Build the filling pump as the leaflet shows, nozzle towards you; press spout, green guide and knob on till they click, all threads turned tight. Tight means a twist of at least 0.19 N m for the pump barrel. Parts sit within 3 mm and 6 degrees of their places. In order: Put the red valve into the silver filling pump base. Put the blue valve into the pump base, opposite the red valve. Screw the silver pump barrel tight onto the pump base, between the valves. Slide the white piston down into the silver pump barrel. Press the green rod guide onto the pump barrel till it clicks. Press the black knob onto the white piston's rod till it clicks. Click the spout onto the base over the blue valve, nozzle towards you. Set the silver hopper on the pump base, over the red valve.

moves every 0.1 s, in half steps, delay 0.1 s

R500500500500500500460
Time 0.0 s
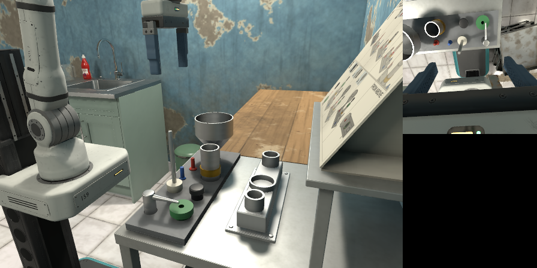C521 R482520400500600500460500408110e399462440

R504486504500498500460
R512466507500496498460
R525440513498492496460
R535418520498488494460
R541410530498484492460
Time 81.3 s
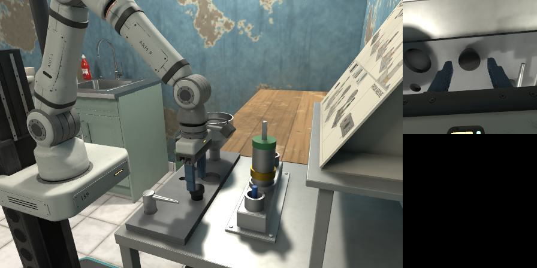C521 R493592401500600500460500408057e428472428

R500534500
R498522500
R498512500
R500506500
hold
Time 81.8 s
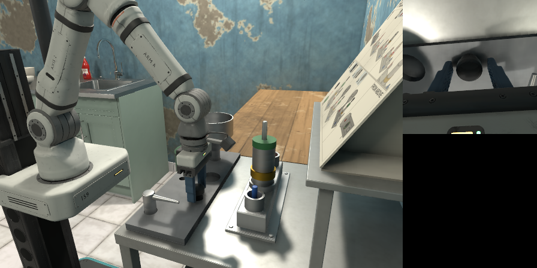C521 R493599401500600500460500408057e433475426

hold
hold
R500498500500500500460
R500500500500500500460
R500500500500500500460
R498500500500500500460
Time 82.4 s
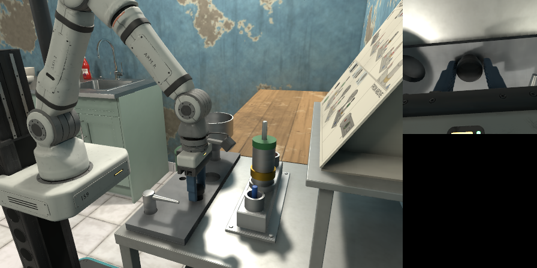C521 R493599401500600500460500408040e433475426

R498500500500500500490
R500500500500500500490
R500500500500500500490
hold
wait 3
R506480500
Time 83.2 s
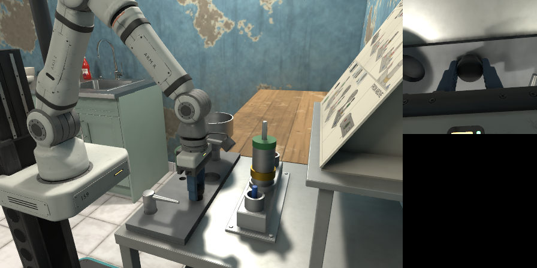C521 R493599401500600500460500408038e433475426

R512456499
R526426499
R540408498
R550400500
R552402500
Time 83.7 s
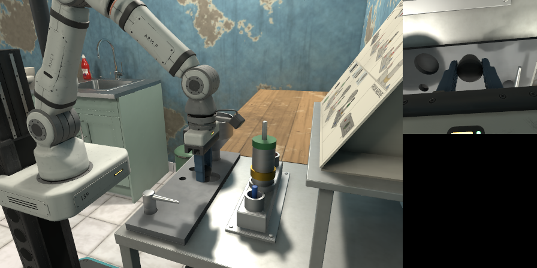C521 R499583401500600500460500408038e429473429

R554404499
R558406497
R562408497
R566412497
R572418499
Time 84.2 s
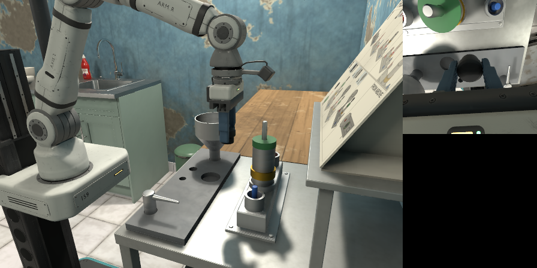C521 R514558400500600500460500408038e430473430

R576430498
R574454497
R564478497
R546496500
R528504501
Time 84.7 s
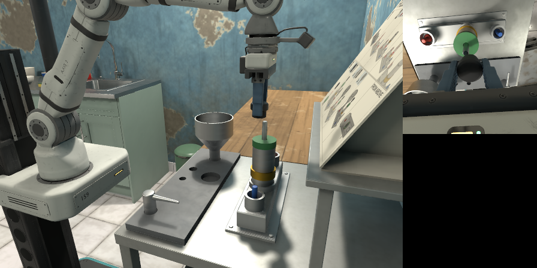C521 R532545400499600500460500408038e443481428

R512506499
hold
hold
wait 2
R500502500
R498504500
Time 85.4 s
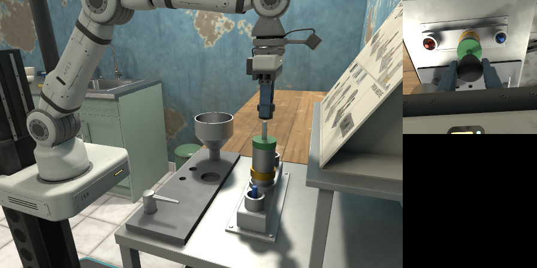C521 R534546400500600500460500408038e446483427

R498506500
R498508500
R500508500
R500508500
R500508500
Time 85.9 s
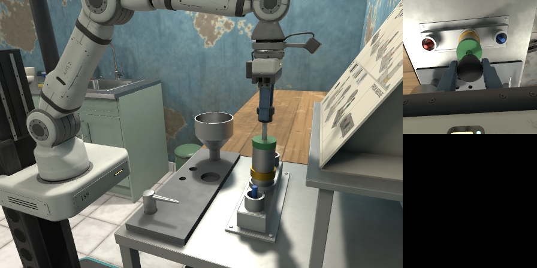C521 R534548400500600500460500408038e446483427

R500510500
R500510500
R498508500
R498504502
hold
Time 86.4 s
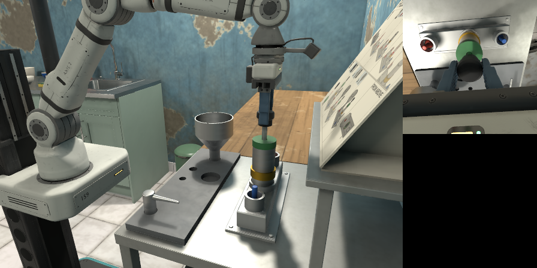C521 R534550400500600500460500408038e446483427

hold
hold
R500504498
R500512500
R500518500
R500520500
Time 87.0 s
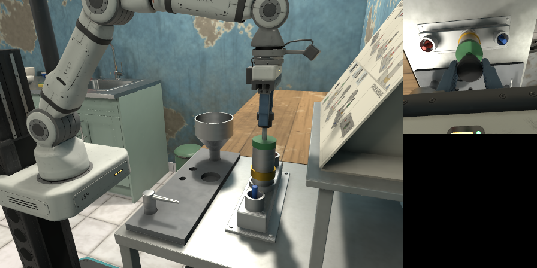C521 R534552400500600500460500408038e447483427

R500526500
R500532500
hold
hold
hold
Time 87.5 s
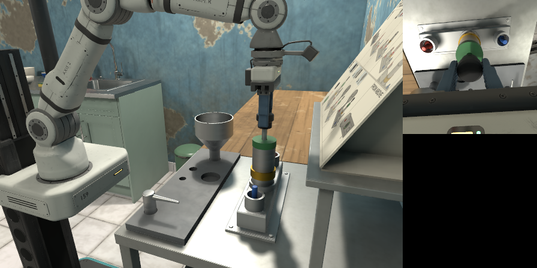C521 R534552400501600499460500408038e447483427

R500516500
R500502500
R500500500
R498500500500502500518
hold
hold
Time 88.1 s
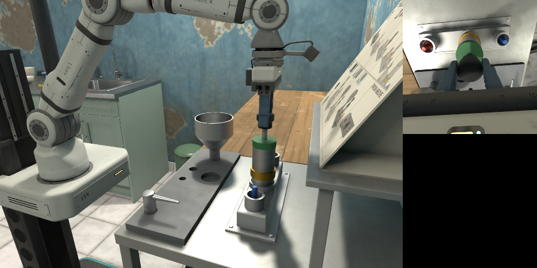C521 R534552400500600500460500408038e446483427

hold
R500498500
hold
hold
hold
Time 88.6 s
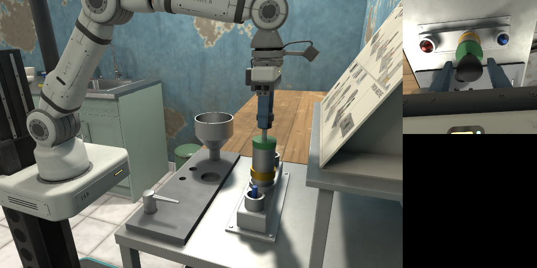C521 R534552400500600500460500409056e446483427

R478502507500514500500
R453504514500534500500
R425508518500560500500
R412514512500580500500
R414522504500590500500
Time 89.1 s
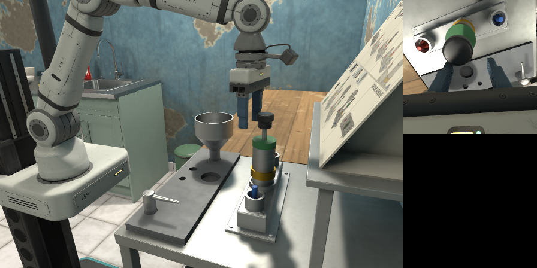C521 R523553403500600500434500425056e439478429

R420524498500592500492
R428526491500594500500
R431528487502594500500
R435528485502594500500
R437528485500594502500
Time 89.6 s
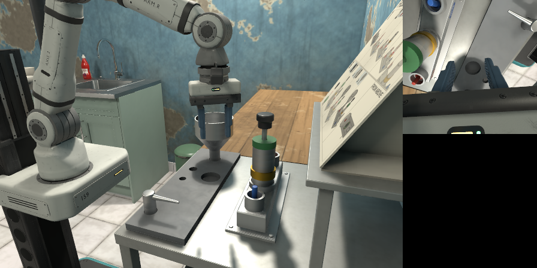C521 R503561401500600500400500499048e424470432

R437530483500594502500
R437532481500594500500
R435532479500594500500
R433534479500594500500
R429538477500594500500
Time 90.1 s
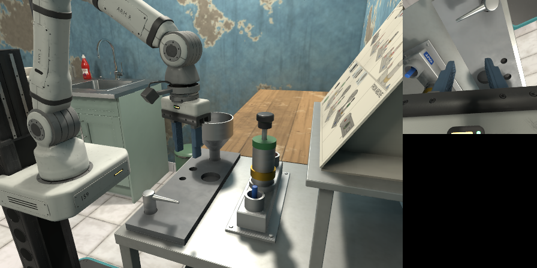C521 R487569396500600501433500575048e415467432

R425540474498590502500
R421540474498578502500
R423538478500560500500
R439528485500534500500
R462516492
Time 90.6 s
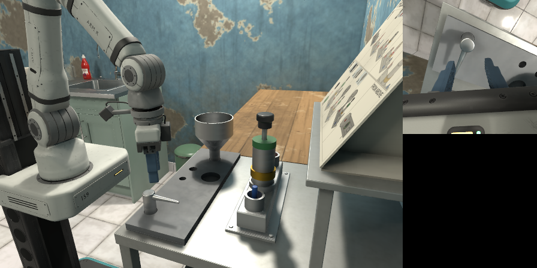C521 R467579390500600501495499600048e407465432

R484508497
R494504498500500500500
hold
hold
R502516502
